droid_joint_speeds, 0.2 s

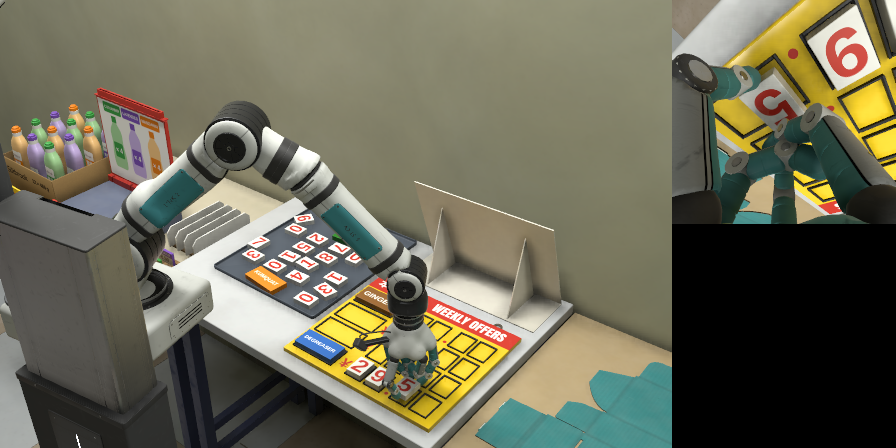R joints 70 38 100 0 40 -60, 251 -524 40, 1 -3 -100, 98 -17 1, 41, tips 0 -44 145, -14 4 118, 12 17 147, -12 17 147, 20 7 91. Torso joints 666. Base. Camera -870 -1069 1173, 72 45 -52, 51 -86 -4

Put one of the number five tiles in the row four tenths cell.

[0.02, 0.04, 0.03, 0.06, -0.10, -0.08, 0.83, 0.000, 0.000, 0.000, 0.000, 0.000, 0.000, 0.000, 0.000, 0.000, 0.000, 0.000, 0.000, 0.000, 0.000, 0.000, 0.000, 0.000, 0.000, 0.00]
